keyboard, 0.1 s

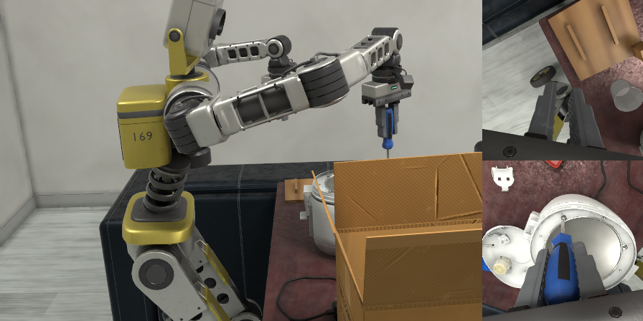R 307 493 1548, 3 100 2, -84 3 -54, 24. L 83 574 2014, -1 100 0, 72 0 -70, 15. Base. Camera 817, -2 33 94, 100 7 0

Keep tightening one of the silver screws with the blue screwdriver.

R> e12 x24
